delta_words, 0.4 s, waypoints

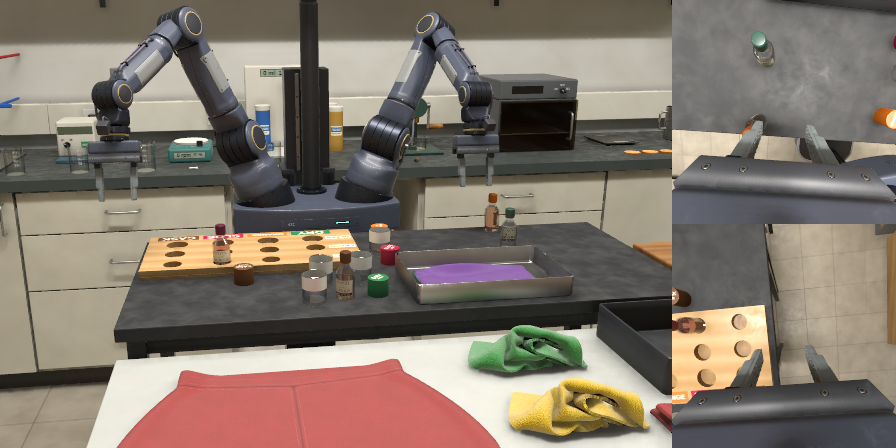R -491 379 1546, 4 97 -24, -99 0 -13, 59. L 359 410 1798, 2 98 -17, -99 -1 -13, 59. Base. Camera 550, 0 28 96, 100 1 0

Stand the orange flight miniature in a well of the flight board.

R left 1 L right 47 down 13 away 25 tipaway 0 B500499500
